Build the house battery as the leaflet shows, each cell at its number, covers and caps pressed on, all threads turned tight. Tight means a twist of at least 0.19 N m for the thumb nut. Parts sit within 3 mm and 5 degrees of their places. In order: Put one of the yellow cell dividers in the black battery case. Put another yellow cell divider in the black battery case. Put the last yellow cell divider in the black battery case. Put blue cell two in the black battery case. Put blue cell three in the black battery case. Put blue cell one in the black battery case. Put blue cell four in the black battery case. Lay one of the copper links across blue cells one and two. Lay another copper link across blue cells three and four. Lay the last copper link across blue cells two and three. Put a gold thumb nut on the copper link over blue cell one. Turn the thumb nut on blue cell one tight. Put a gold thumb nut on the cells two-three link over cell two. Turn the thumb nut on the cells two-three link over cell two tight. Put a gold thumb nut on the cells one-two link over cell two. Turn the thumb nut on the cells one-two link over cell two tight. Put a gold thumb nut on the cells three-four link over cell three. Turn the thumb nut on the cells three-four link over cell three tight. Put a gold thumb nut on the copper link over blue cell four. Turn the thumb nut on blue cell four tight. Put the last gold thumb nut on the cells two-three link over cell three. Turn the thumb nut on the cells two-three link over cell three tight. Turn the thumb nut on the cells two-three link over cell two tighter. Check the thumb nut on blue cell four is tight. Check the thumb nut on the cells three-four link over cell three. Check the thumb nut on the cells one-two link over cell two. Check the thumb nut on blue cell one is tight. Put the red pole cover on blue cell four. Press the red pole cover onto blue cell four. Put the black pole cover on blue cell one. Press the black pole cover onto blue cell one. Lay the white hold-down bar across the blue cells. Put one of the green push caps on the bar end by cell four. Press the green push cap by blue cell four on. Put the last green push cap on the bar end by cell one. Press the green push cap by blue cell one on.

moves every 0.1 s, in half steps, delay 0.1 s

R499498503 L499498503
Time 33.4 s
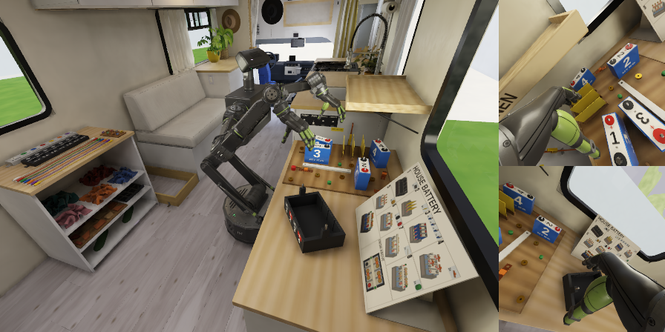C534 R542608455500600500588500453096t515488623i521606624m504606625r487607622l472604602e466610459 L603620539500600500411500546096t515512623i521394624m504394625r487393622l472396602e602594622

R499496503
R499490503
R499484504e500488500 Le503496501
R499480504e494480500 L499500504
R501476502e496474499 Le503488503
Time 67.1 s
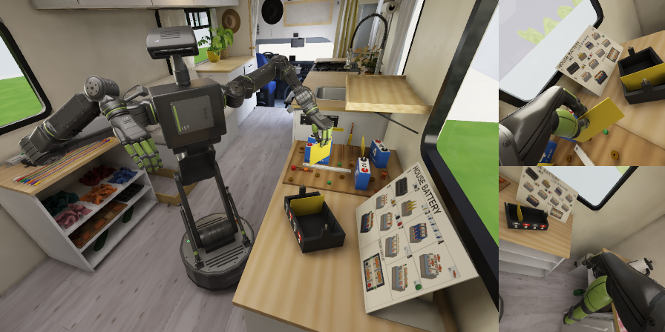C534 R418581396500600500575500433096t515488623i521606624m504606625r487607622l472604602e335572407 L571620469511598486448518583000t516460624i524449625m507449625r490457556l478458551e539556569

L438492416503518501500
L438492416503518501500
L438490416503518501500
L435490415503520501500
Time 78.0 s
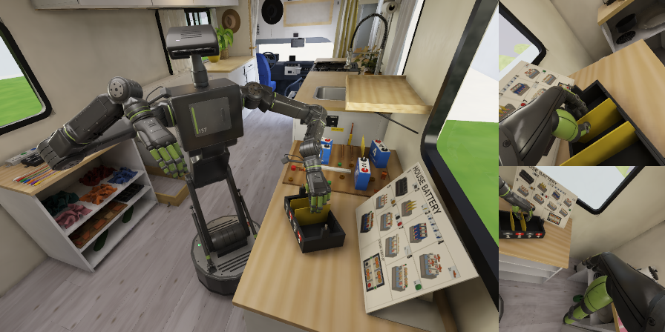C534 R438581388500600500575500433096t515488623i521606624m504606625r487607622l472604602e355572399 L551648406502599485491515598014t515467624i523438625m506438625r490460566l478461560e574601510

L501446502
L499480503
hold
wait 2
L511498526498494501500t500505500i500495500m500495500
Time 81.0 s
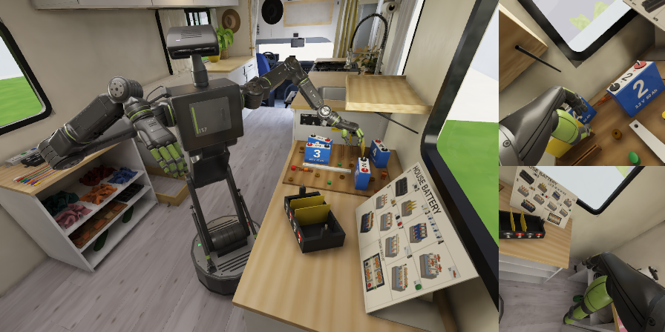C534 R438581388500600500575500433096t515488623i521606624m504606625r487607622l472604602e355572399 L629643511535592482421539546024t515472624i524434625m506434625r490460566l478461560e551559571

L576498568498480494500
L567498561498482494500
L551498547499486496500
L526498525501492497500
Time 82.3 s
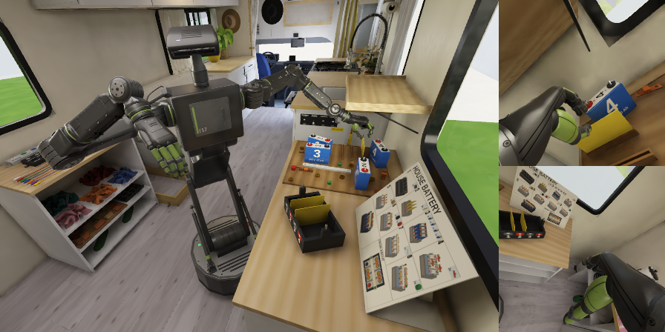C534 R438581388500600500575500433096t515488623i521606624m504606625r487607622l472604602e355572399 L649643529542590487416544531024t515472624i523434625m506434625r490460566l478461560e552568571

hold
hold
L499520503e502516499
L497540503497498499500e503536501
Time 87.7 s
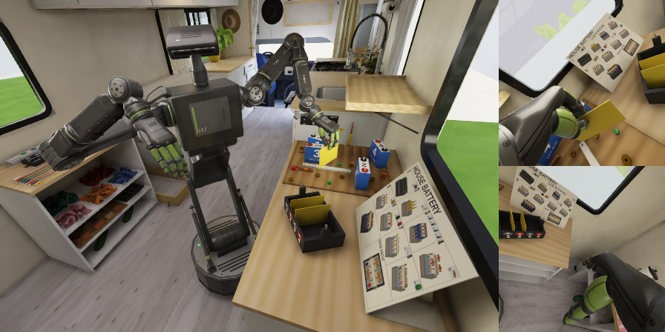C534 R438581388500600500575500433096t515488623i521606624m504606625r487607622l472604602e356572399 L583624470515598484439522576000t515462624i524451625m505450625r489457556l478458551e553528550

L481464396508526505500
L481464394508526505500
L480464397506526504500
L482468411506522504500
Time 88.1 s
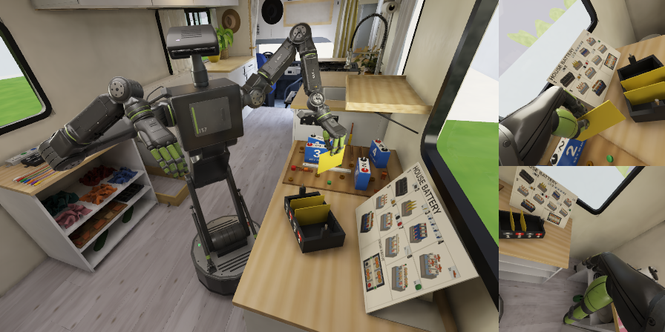C534 R438581388500600500575500433096t515488623i521606624m504606625r487607622l472604602e356572399 L579618448508599489454514588000t515462624i524451625m505450625r489457556l478458551e555519527

L488474432505518502500
L493482464
L498490490
L501496502498500501500
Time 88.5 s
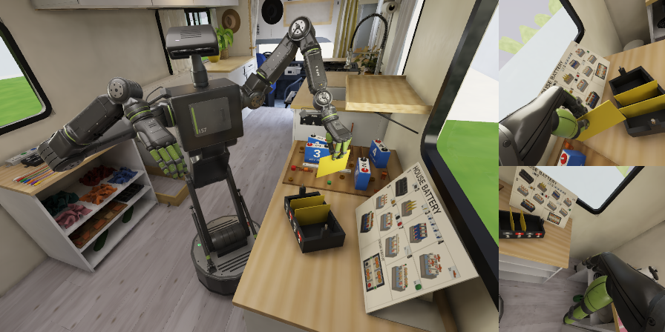C534 R438581388500600500575500433096t515488623i521606624m504606625r487607622l472604602e355572399 L577615438506599491461511592000t515462624i524451625m505450625r489457556l478458551e553514516

hold
hold
hold
hold
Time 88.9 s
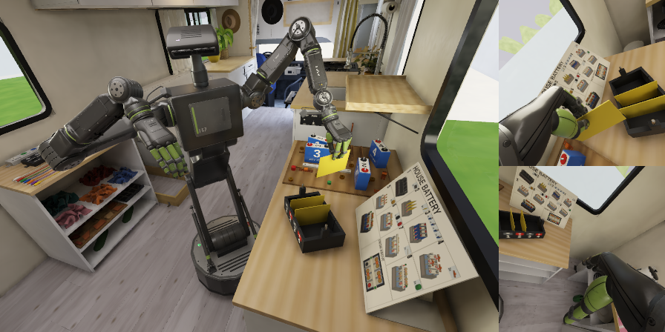C534 R438581388500600500575500433096t515488623i521606624m504606625r487607622l472604602e356572399 L577615438506599490461511592000t515462624i524451625m505450625r489457556l478458551e553515516

L499498503
L499498504
hold
hold
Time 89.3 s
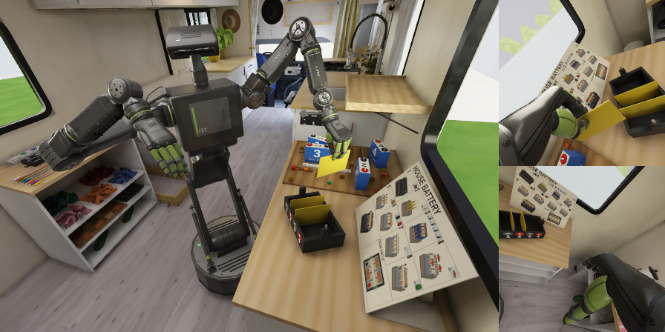C534 R438581388500600500575500433096t515488623i521606624m504606625r487607622l472604602e356572399 L577615438506599490461511592000t515462624i524451625m505450625r489457556l478458551e553515517

hold
B501500499
B503498490
B507494473
B511489455
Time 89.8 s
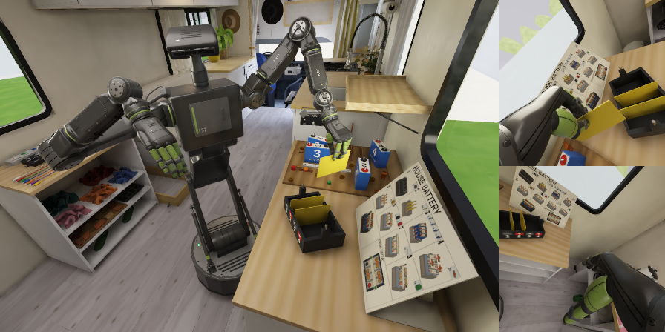C534 R436581388500600500573500432096t515488623i521606624m504606625r487607622l472604602e352572400 L576615435505599490463511592000t515462624i524451625m505450625r489457556l478458551e553515511

B514486443
B515485439
B515486444
B512489454
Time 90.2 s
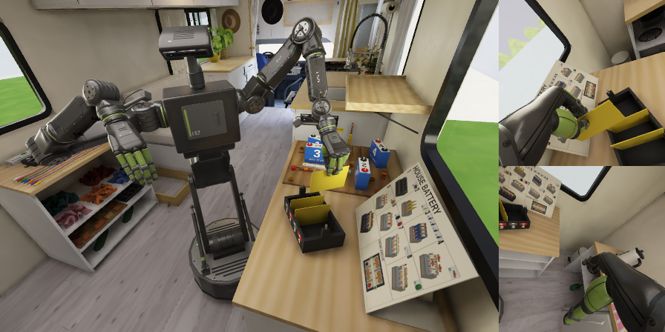C534 R414581382500600500560500420096t515488623i521606624m504606625r487607622l472604602e333572410 L560615405504599490480511597000t515462624i524451625m505450625r489457556l478458551e551515484

B507493470
hold
hold
hold
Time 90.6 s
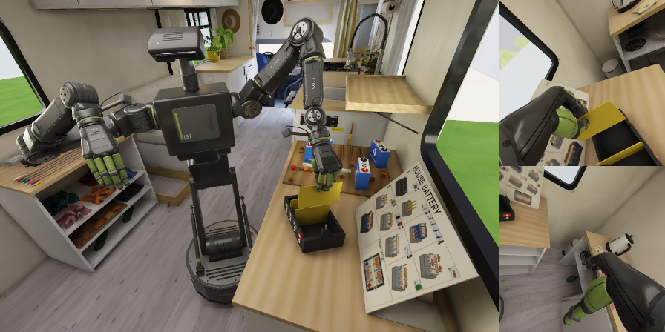C534 R404581381500600500554500416096t515488623i521606624m504606625r487607622l472604602e328572414 L551615393503599489487511599000t515462624i524451625m505450625r489457556l478458551e549515476

Lt502479491
hold
hold
hold
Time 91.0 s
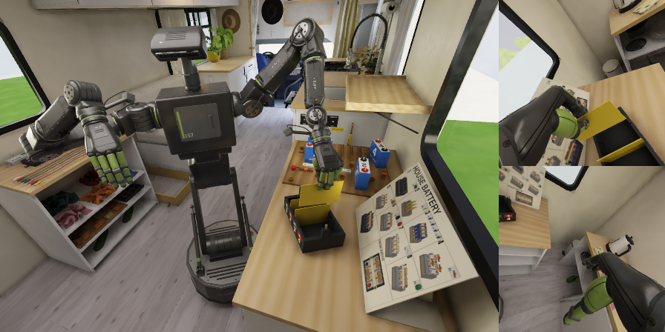C534 R405581382500600500555500416096t515488623i521606624m504606625r487607622l472604602e328572414 L552615394503599489486511598000t515462624i524451625m505450625r489457556l478458551e549515476

hold
hold
hold
L501514502
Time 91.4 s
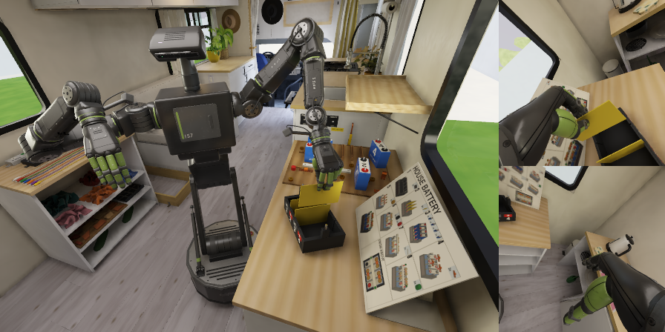C534 R405581382500600500555500416096t515488623i521606624m504606625r487607622l472604602e328572414 L552615394503599489487511598000t515462624i524451625m505450625r489457556l478458551e549515476

L501534502
L503550501
L503556501
L503552503
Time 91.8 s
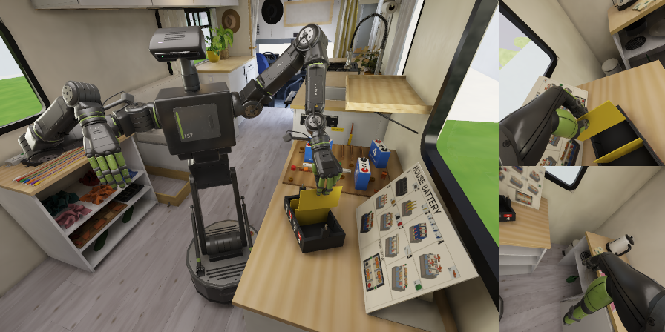C534 R405581382500600500555500416096t515488623i521606624m504606625r487607622l472604602e328572414 L552622394503599489486511598000t515462624i524451625m505450625r489457556l478458551e555521475

L501540504500498500500
L499520503
hold
hold
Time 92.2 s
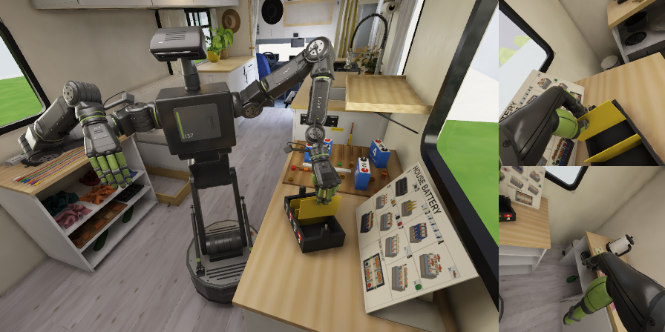C534 R405581382500600500555500416096t515488623i521606624m504606625r487607622l472604602e328572414 L553631394503599490486511598000t515462624i524451625m505450625r489457556l478458551e561529473

hold
hold
hold
L496514501493496498500
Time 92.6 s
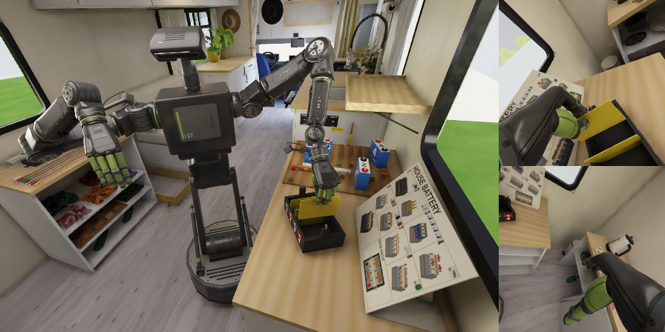C534 R405581382500600500555500416096t515488623i521606624m504606625r487607622l472604602e328572414 L553631394503599490486511598000t515462624i524451625m505450625r489457556l478458551e561529473

L494528500489490498500
L496526501490492497500
L502514499e509520497
Le500502494
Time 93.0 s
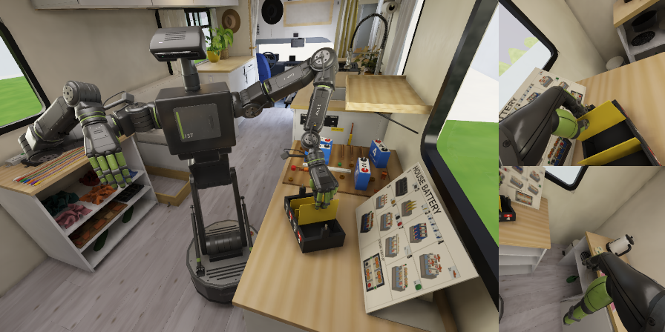C534 R405581382500600500555500416096t515488623i521606624m504606625r487607622l472604602e328572414 L553636394505599484481517597000t515462624i524451625m505450625r489457556l478458551e567538475

hold
hold
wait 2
Li496511495
L499498503
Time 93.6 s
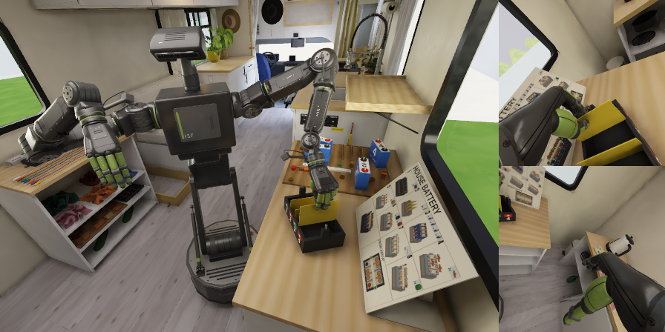C534 R405581382500600500555500416096t515488623i521606624m504606625r487607622l472604602e328572414 L553636393506599484481517597000t515462624i524451625m505450625r489457556l478458551e566538474

L499502503
L501504502
L503504501t503479491i498510496
L500504500
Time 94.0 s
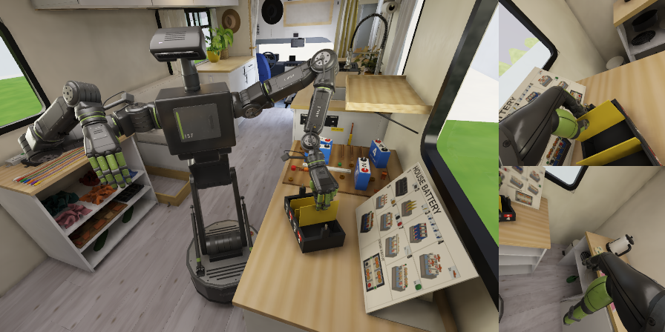C534 R405581382500600500555500416096t515488623i521606624m504606625r487607622l472604602e328572414 L553637393506599484481517597000t514462624i522450625m505450625r489457556l478458551e567539474

L500506500
L501504502
hold
Li497511495
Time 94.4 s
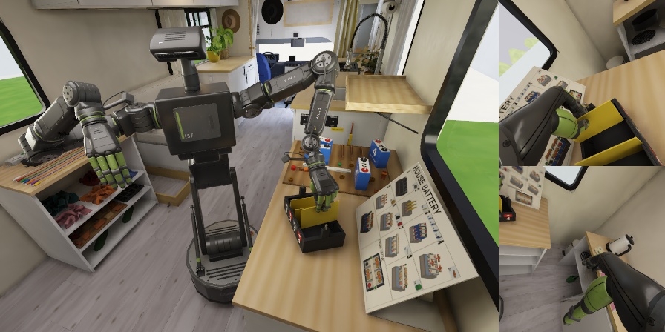C534 R405581382500600500555500416096t515488623i521606624m504606625r487607622l472604602e328572414 L553638393506599484481517597000t515461624i523450625m505450625r489457556l478458551e568540474

hold
hold
hold
L499492503
